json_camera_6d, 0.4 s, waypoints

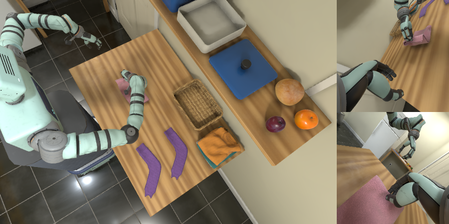R -261 -205 1235, -22 12 97, -57 -82 -2, 1, tips 13 34 103, 16 48 105, 2 46 105. L -439 -385 1208, -7 31 95, -100 1 -8, 34, tips 12 -16 104, 18 -63 105, 3 -63 105. Base. Camera 1221, 8 -31 -95
{"right": {"position": [-0.261, -0.205, 1.235], "rotation": [-0.796, 0.552, -0.249, -0.565, -0.825, -0.023], "gripper": 0.001, "thumb": [0.013, 0.034, 0.103], "index": [0.016, 0.048, 0.105], "middle": [0.002, 0.046, 0.105]}, "left": {"position": [-0.439, -0.385, 1.208], "rotation": [0.037, 0.950, -0.311, -0.997, 0.012, -0.082], "gripper": 0.034, "thumb": [0.012, -0.016, 0.104], "index": [0.018, -0.063, 0.105], "middle": [0.003, -0.063, 0.105]}, "base": [0.000, 0.000, 0.000]}

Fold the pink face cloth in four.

{"right": {"position": [-0.241, -0.183, 1.221], "rotation": [-0.796, 0.553, -0.246, -0.536, -0.833, -0.138], "gripper": 0.000, "thumb": [0.017, 0.058, 0.090], "index": [0.017, 0.030, 0.097], "middle": [0.004, 0.037, 0.100]}, "left": {"position": [-0.439, -0.385, 1.208], "rotation": [0.038, 0.950, -0.311, -0.997, 0.012, -0.082], "gripper": 0.034, "thumb": [0.012, -0.016, 0.104], "index": [0.018, -0.062, 0.105], "middle": [0.003, -0.063, 0.105]}, "base": [0.000, 0.000, 0.000]}
